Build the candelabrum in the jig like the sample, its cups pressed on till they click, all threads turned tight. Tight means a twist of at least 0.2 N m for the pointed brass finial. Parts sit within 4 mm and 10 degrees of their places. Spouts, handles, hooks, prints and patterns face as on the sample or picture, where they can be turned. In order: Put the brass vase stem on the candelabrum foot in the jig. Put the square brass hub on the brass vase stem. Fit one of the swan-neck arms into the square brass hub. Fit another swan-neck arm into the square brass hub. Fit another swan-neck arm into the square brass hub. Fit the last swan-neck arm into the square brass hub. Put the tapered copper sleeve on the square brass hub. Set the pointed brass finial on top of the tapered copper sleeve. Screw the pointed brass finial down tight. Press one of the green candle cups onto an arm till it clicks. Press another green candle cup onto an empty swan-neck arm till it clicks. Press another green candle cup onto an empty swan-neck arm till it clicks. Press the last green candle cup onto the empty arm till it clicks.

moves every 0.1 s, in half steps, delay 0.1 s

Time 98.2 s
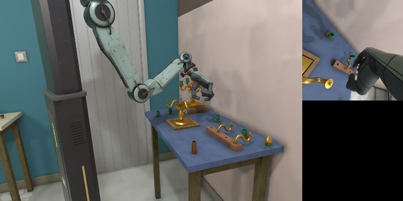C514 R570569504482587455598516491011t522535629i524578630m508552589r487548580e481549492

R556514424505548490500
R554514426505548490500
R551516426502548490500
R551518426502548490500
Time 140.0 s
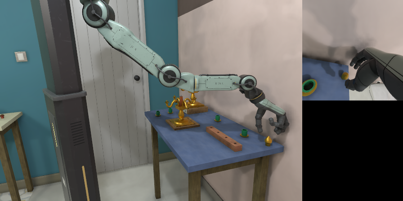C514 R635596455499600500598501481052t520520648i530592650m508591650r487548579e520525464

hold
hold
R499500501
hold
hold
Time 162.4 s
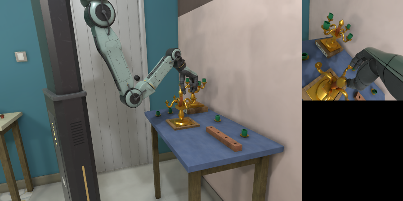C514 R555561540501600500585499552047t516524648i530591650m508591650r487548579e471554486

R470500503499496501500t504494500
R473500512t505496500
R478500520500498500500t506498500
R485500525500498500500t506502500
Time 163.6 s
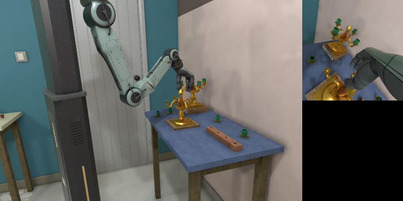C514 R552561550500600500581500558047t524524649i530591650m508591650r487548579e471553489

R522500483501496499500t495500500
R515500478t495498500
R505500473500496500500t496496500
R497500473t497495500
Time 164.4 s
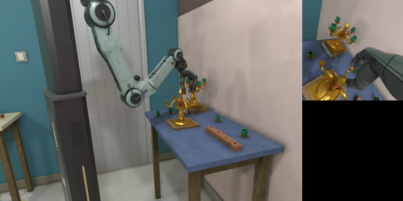C514 R555561541500600500578499562048t516524648i530591650m508591650r487548579e472554486

Rt504494501
Rt505496500
Rt505497500
R493498501
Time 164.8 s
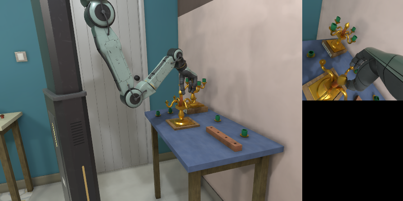C514 R555561541500600500578500562052t516520649i530591650m508591650r487548579e472554486

R482498498500498500500t506499500
R472500499
R470500506500498500500t506501500
R473498514500496500500
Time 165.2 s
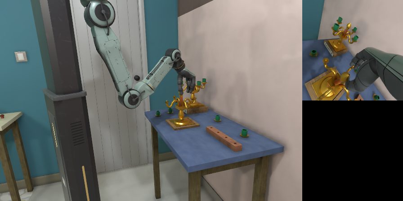C514 R551561540500600500577500563054t518517648i530591650m508591650r487548579e469554485

R479500522t506504501
R488500528500498500500t505505500
R495500529500496500500t503507500
R503500530t501508500
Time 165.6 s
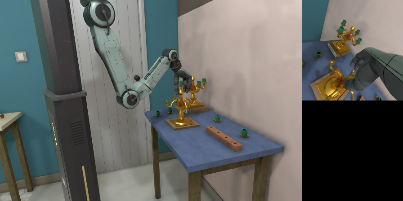C514 R546561545501600500575500566055t523517649i530591650m508591650r487548579e467555485

R512500527500498500500
R520498522500496500500t498507499
R525500515t497505499
R525500507501496499500t496503499
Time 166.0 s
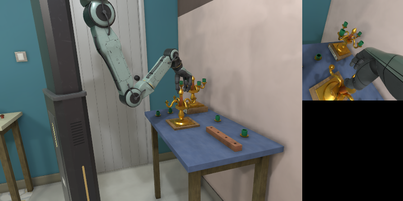C514 R549561550500600500574500568049t525523649i530591650m508591650r487548579e470554488

R527500497t494501500
R525500488500498500500t494499500
R519500482500496500500t494497500
R511502476t495495500
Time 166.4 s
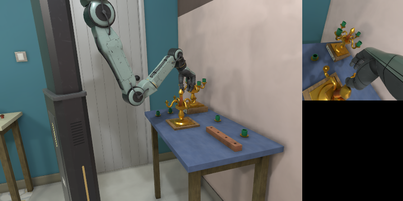C514 R555561549501600500572500569044t520527648i531591650m508591650r487548579e475552489

R504502472500496500500t497494500
R496502472t498493501
R486502473500496500500t500492501
R478500479t501492501
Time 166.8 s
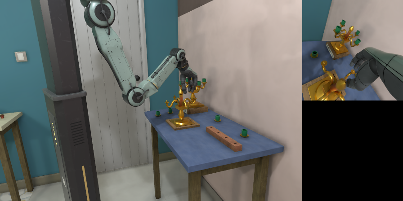C514 R555561544501600500571500571047t516525648i530591650m508591650r487548579e475553487

R474500486500496500500t503494501
R471502495
R470500503500498500500t505497500
R473500512500498500500t506499500
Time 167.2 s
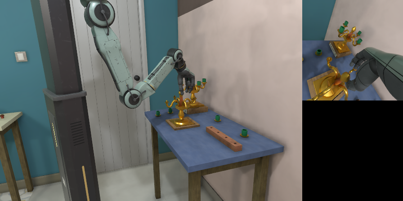C514 R550561541501600500569499573053t515518649i530591650m508591650r487548579e471554484

R479500519499498501500t507501500
R485500525499496501500t506503500
R492500529t504505500
R502500531501498501500t503507500
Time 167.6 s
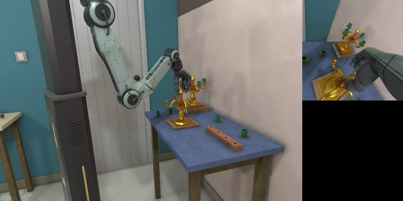C514 R546562545501600500567500575056t521515649i530591650m508591650r487548579e469555485

R512500527503496500500t501508500
R517500522501496499500t499508499
R523500517t497507499
R527500508500496500500t496506499
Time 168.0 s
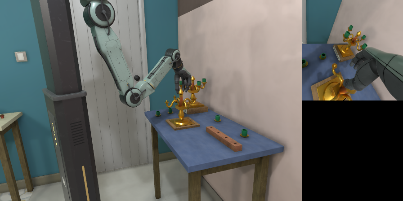C514 R548562551500600500565500576051t525521649i530591650m508591650r487548579e471554487

R528500498t494504500
R527500488500496500500t493501500
R521500481
R511502476500496500500t496496500
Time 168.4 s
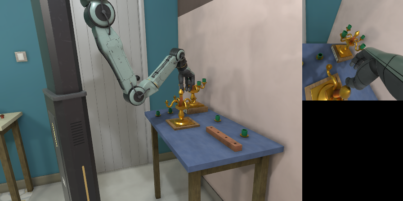C514 R554561550500600500563500578044t519528648i530591650m508591650r487548579e476552489

R504502472500496500500t497495500
R496502472500496500500t498493501
R487502474t500491501
R480502478500498500500t502491501
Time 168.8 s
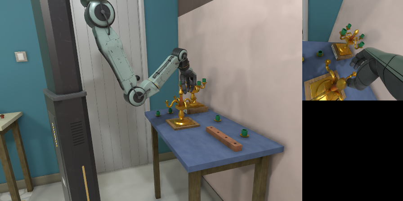C514 R555561545500600500561500579045t516527648i530591650m508591650r487548579e476552487

R474500483500496500500t503492501
R471500492500496500500t504493501
R469500502t506494501
R472500502500498500500t507497500
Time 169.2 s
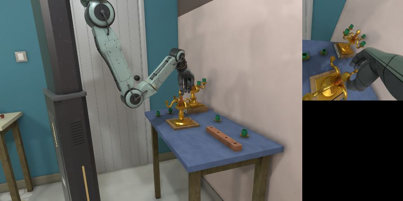C514 R549562542500600501559499581054t515518649i530591650m508591650r487548579e472554484

R475500490t506501500
R480500481t503503500
R489498483t499504500
R495500491t498504500
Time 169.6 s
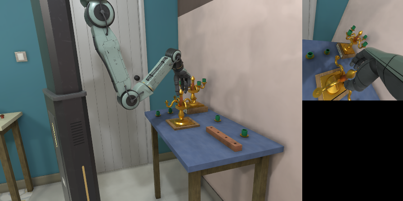C514 R544562540501600501558499581054t521518649i530591650m508591650r487548579e468555482

hold
hold
hold
hold
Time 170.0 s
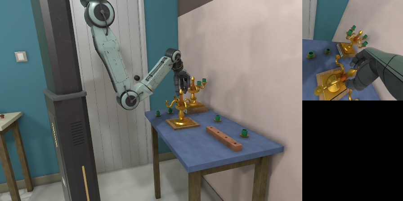C514 R544562539500600500558499581050t519521649i530591650m508591650r487548579e467555482

R501496499499500501500t500503500i500497500m500497500
R501496499t500505500i500494500m500494500
Rt500505500i500494500
Rt500505500i500494500m501494500
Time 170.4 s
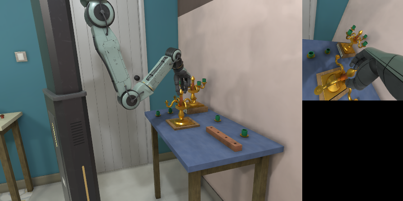C514 R544561539500600500558500581043t520524649i530587650m508586650r487548579e468555482

R499500499t500505500i500494500m501494500
Rt500505500i500494500m500494500
Rt500505500i500494500m500494500
Rt500506500i500499500m500494500
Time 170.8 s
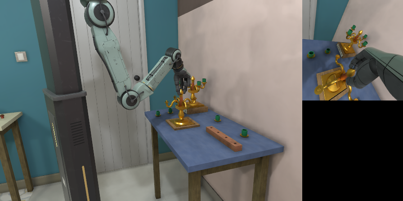C514 R544561539500600500558500581030t520530649i531580650m508580650r487548579e468555482

Rt500506499m500499499
Rt500506499
Rt501513497i499490498m499491497r500500499
R500500500500502500500t502526491i498483495m499483494r500500497
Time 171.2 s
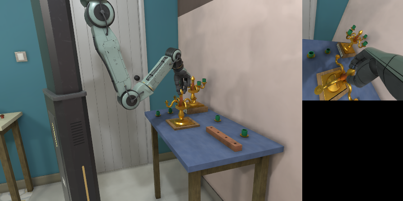C514 R544561539500600500558500581024t520535649i531579650m508579650r487548579e468555482

R500500500500512500500t503531488i498480494m499480492r500500496
R500498500500524500500t504535486i497480493m499481492
R500498500500538500500t503528490i497484495m499484494r500500497
R500498500500550500500t504526491i497486495m499486494r500500497
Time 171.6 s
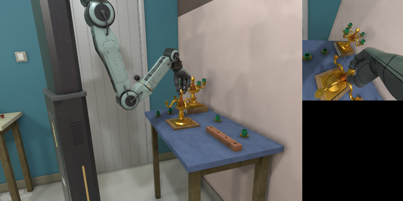C514 R544561539500600500568500573021t519536649i531577650m508576650r487548576e467555482

R500498500500554500500r500500497
R500498500499554499500r500501497
R499498499499554499500r500501497
R500498497500554500500
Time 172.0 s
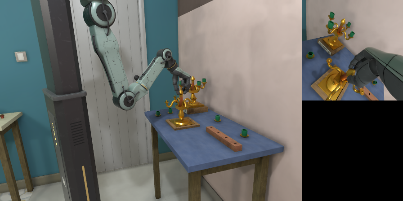C514 R544561539500600500592500540022t517536648i531576650m507576650r487549571e463556483

R501498499500554500500t507530489i498485495m500484493r500501497
R501498499500554500500t508533487i497483494m500482492
R500498497500544500500t509537484i497482493m499480491r500501498
R500498497500530500500r500502499
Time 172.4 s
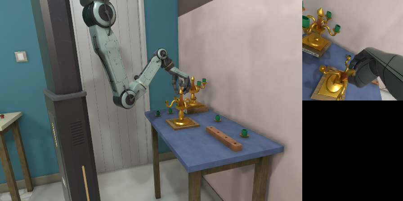C514 R544561539500600501600500501021t516536648i532576650m509577650r487550568e463555487

R500498497499516501500t510537485
hold
hold
Rt508522492i497489496m500485494
R500498497t503510498i499495499m500495498
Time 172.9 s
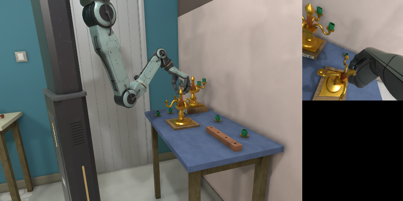C514 R544561540500600500600500491022t515535648i532575650m508576650r487552567e464555490

Rt499500500i500501500m499500500
Rt500501500m499501500
Rt500500499i500501500m500501500
R500500497500500500500i500501500
Rt500498500i500502500m500503500
Rt502494500i499507499m500506499r500498503
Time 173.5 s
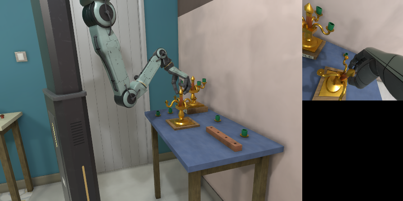C514 R544561539500600500600500490026t515533648i532578650m507578650r487552567e464555490

Rt504490501i499510500m500509500r500497507
Rt503490500i499512500m501510500r500497508
Rt502500500i499500500m501500500r500499507
Rt501504500i499496500r500500505
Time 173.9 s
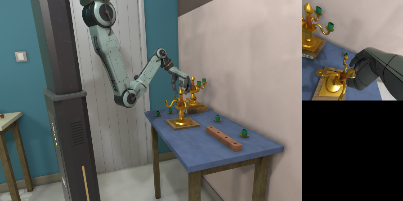C514 R544561539500600500600500490047t518523648i531589650m508589650r487549575e464555490

hold
Rr500500502
hold
hold
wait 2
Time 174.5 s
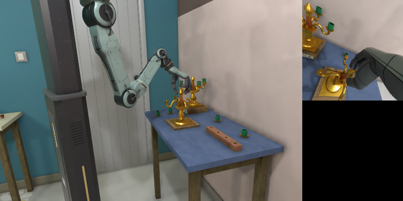C514 R544561539500600500600500491037t519528649i530584650m508584650r487549579e464555490

R499500501t500497500i500503500m500503500
R499500501499498499500
R500500500499486499500
R500500500500470500500
R500500500501452501500
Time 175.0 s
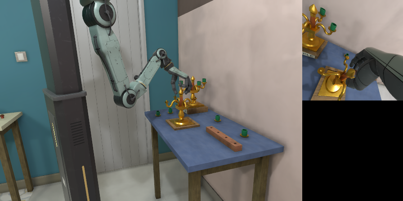C514 R544561539500600499600500502042t519525649i530587650m508587650r487549579e463555488

R501500499500438500500
R500498497501434499500
R499500499503432500500
R500500500500432500500
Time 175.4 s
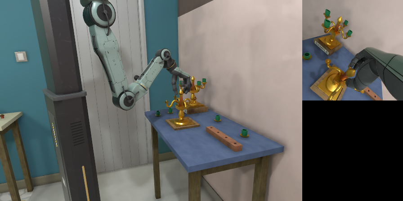C514 R544561539500600500587500550043t519525649i530587650m508587650r487549579e463556483

R503500500500436500500
R501500499501446501500
R501500499501462501500
R501498499500480500500
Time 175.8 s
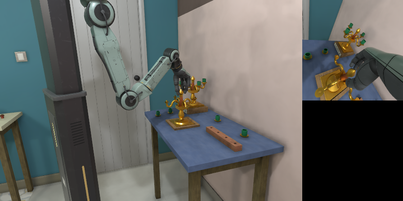C514 R544561539500600500560500580043t519525649i530587650m508587650r487549579e468555482

hold
hold
hold
R500502500501502501500t500502500i500499500m500498500
Rt500505500i500496500m500495500
